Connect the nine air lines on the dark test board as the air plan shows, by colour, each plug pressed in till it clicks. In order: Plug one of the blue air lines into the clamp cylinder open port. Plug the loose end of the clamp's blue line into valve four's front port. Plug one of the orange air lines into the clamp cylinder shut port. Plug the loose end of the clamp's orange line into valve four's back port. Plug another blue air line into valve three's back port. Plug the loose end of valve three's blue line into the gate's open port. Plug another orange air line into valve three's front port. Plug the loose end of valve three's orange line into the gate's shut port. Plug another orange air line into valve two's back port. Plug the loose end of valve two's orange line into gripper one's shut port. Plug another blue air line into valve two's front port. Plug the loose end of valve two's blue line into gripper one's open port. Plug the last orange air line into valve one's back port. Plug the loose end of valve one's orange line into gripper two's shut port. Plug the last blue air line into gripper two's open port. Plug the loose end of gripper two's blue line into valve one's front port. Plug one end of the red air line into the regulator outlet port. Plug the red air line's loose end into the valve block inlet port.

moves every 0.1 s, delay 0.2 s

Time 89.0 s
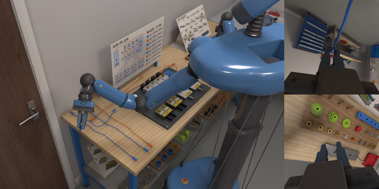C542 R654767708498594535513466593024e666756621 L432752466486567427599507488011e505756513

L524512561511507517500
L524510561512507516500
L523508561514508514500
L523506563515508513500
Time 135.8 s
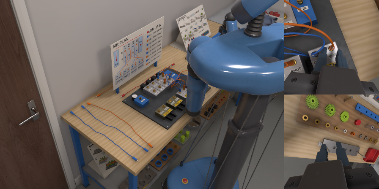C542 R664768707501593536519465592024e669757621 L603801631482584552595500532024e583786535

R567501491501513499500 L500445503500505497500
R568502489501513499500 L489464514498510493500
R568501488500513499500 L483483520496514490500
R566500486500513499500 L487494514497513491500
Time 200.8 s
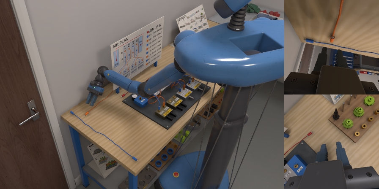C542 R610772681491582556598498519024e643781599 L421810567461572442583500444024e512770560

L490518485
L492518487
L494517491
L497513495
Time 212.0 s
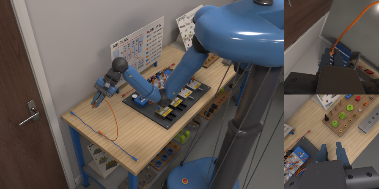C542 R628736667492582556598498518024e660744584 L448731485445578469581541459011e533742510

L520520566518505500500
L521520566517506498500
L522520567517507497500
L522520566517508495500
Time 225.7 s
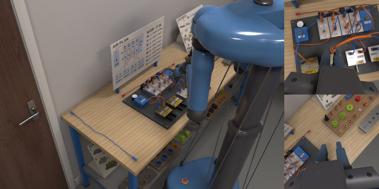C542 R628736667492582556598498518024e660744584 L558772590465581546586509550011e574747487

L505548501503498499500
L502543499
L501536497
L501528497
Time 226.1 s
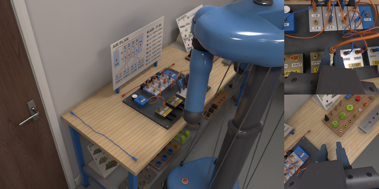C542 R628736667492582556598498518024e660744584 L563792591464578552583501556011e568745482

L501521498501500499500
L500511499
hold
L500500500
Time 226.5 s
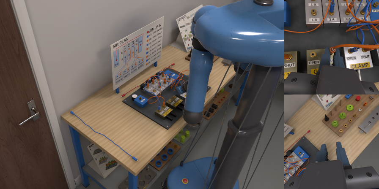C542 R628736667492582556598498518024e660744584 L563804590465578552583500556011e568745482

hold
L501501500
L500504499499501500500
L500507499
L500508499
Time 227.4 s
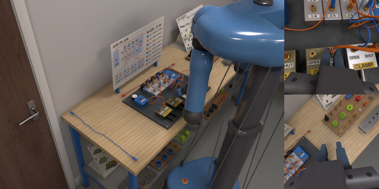C542 R628736667492582556598498518024e660744584 L563808590465578552583500556011e568745482

hold
hold
L500508499
L500512499
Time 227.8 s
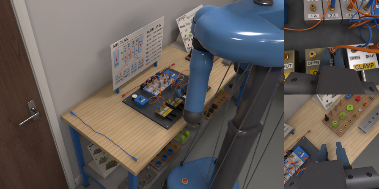C542 R628736667492582556598498518024e660744584 L563808590464577553583500556011e568745483

L500514499
L500515499
L500512499
hold
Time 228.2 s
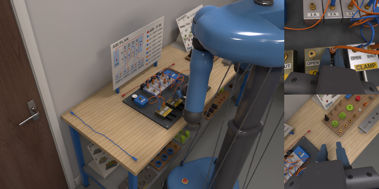C542 R628736666492582556598498518024e660744584 L563810590464577554583500556012e568745483

L500508499
L500504499
L501501499
L501499499
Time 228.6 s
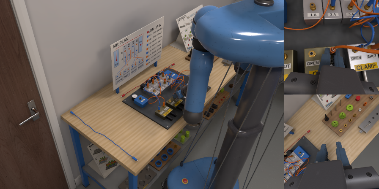C542 R628736666492582556598498518024e660744584 L563810590464576554583500556011e568745483

L501498499499500500500
hold
hold
hold
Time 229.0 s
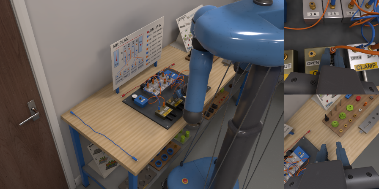C542 R628736667492582556598498518024e660745584 L563810590465578552583500556011e568745483

L500499500
hold
hold
hold
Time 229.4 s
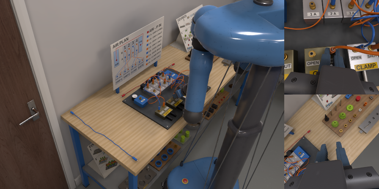C542 R628736667492582556598498518024e660744584 L563810590465578552583501556011e568745483

L500500500
hold
hold
hold
L500500500500500500513
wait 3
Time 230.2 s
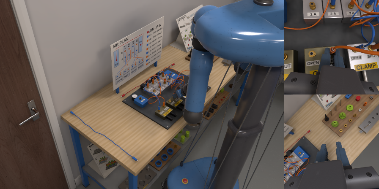C542 R628736667492582556598498518024e660744584 L563810590465578552583501556011e568745483

hold
L503492495
L509479488
L512465484
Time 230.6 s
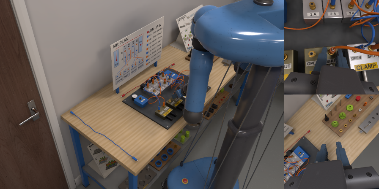C542 R628736667492582556598498518024e660744584 L563810590465578552583501556024e568745483

L512454483
L506446486498499501500
L496441491496498502500
L479451495490496503500
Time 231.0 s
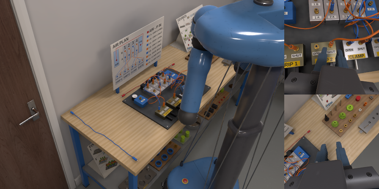C542 R628736667492582556598498518024e660744584 L568793583465578552583501556024e561742478

L461469495483495505500
L450482493479494505500
L443489486477494503500
L439493479476494502500
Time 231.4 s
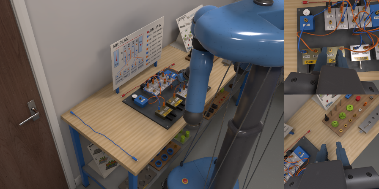C542 R628736667492582556598498518024e660744584 L556775580458584535580516558024e568744481

L438497471477493501500
L440500463478492500500
L444503456479491499500
L449506451479490499500
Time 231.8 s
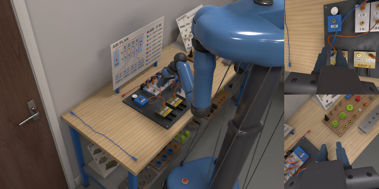C542 R628736667492582556598498518024e660744584 L534773572455589505575534557024e581750497

L454509447479489497500
L457513445480488494500
L461517445480488492500
L464521445481489489500
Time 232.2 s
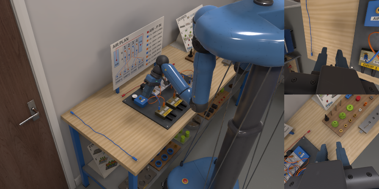C542 R628736667492582556598498518024e660744584 L509776548462587468568550554024e582752509

L466524446484489485500
L469526447487488481500
L472527447490488478500
L475527446493488477500
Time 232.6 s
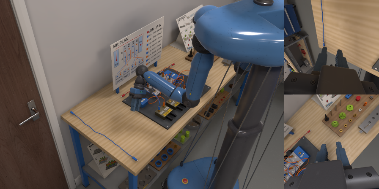C542 R628736667492582556598498518024e660744584 L495785528482581444568551552024e572752519

L480524447497489477500
L485521448500489477500
L492518452502490479500
L498516457504491482500
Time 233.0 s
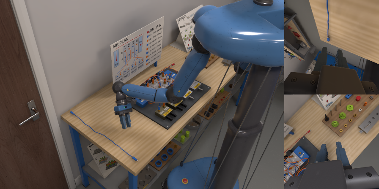C542 R628736667492582556598498518024e660744584 L484797503525573436573529562024e550749524

L503515464505492485500
L506514471505493488500
L508514480503495493500
L508513488502497496500
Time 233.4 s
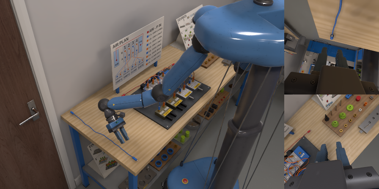C542 R628736667492582556598498518024e660744584 L483805485552566445569506572024e530740518

L505508495
L501502499
hold
hold
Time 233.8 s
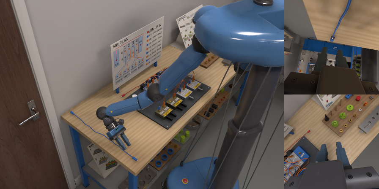C542 R628736667492582556598498518024e660744584 L486809481558564449566500575024e524736515

L506504494
L513509488
L518511484
L518512484
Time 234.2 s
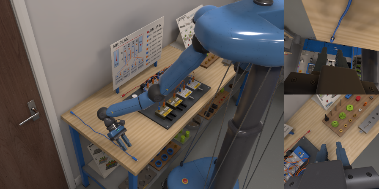C542 R628736667492582556598498518024e660744584 L487811479557564449566501575024e525737514

L516514486
L514515488
L510516491
L507516494
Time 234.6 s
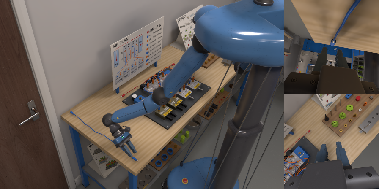C542 R628736667492582556598498518024e660744584 L495816473557564449566501575024e530740512

L503511497
L501507499501500500500
hold
L500503500500500500476
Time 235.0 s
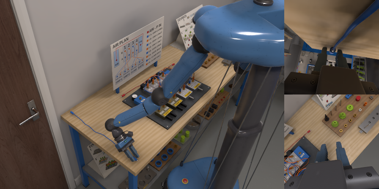C542 R628736667492582556598498518024e660744584 L497822470558564449566500575025e529740510

hold
hold
hold
hold
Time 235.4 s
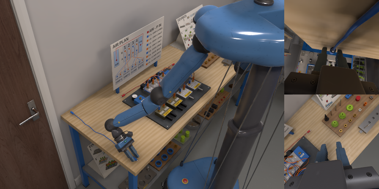C542 R629736667492582556598498518024e660744584 L497822470558564449566500575024e527738510

hold
hold
hold
L498490500500500501500
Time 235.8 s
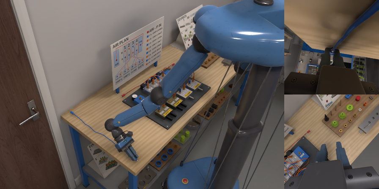C542 R629736667492582556598498518024e660744584 L497822471558564449566500575011e528738510

L496476502499501502500
L495467511494502506500
L494463521490502510500
L496464531487503516500
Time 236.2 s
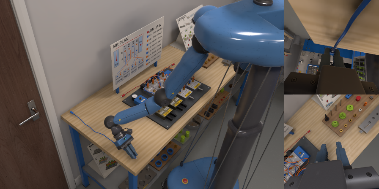C542 R628736667492582556598498518024e660745584 L496816471555565448567503575011e533742511

L500467540485504523500
L503470545485505527500
L504470551489505531500
L505470555495505533500
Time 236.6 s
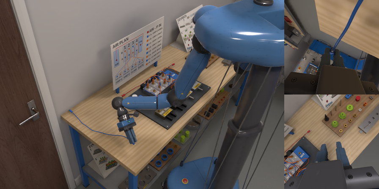C542 R628736667492582556598498518024e660744584 L495801486533566432565537567011e551749518

L507471558501506532500
L509474561507507529500
L512477562512508525500
L515478563516509522500
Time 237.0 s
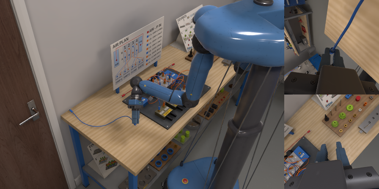C542 R628736667492582556598498518024e660744584 L497788511493570428545566560011e571752519

L519479563519509519500
L524480562520509515500
L529481560522509511500
L535482558523509508500
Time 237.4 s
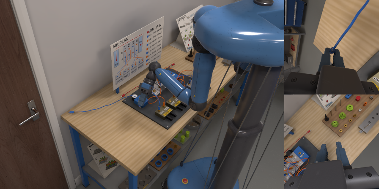C542 R628736667492582556598498518024e660744584 L505778538462577450532562571011e580752512

L541483554523509506500
L546484550523509504500
L552486545524509501500
L557491540524507500500
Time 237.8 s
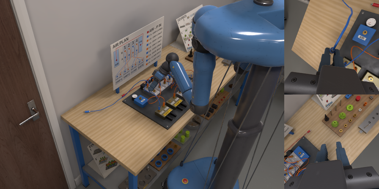C542 R628736667492582556598498518024e660744584 L521770562447583483536541584011e581751505

L559503533523505501500
L554517525521503501500
L539535516516501501500
L524548509510500501500
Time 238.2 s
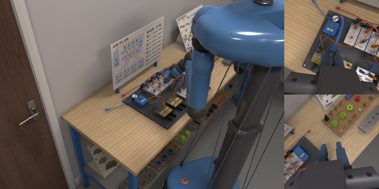C542 R628736667492582556598498518024e660744584 L546769578444581516544512589011e575750495

L512551504506500501500
L505547501
L502540499
L502534497
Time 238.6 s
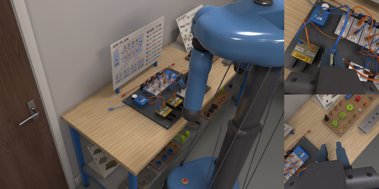C542 R628736667492582556598498518024e660744584 L555789582442577527543501590011e568747489

L501527497
L500519498
L500509499
hold
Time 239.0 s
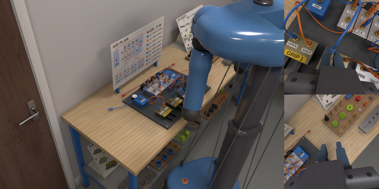C542 R628736667492582556598498518024e660744584 L555803581443577527544501590011e567747488

L501500500
hold
hold
hold
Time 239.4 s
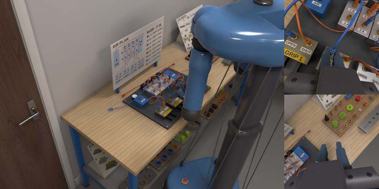C542 R628736667492582556598498518024e660744584 L555804581443578527544500590011e567747488

L500503500500501499500
L500507499
L500509499
L500510500501500500500
L500510500
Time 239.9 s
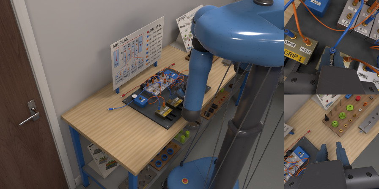C542 R628736667492582556598498518024e660744584 L555805581444578528544500590011e567747488

L501511499
L501513499
L500515499
L500512499
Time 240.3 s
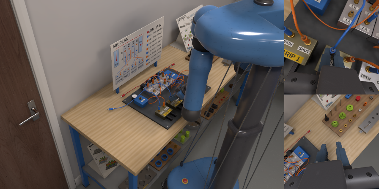C542 R628736667492582556598498518024e660744584 L555808581443577529544499590011e567747489

hold
L500507499
L500503499
L500500499
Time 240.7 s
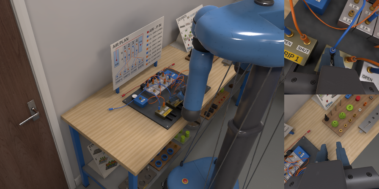C542 R629736666492582556598498518024e660744584 L555810581442576530544499590011e567747489

L501498499
hold
L501498500
hold
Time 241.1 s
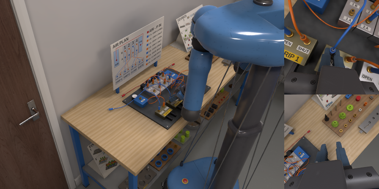C542 R628736667492582556598498518024e660745584 L555810581444578528544499590011e567747489

hold
hold
L500500500
hold
hold
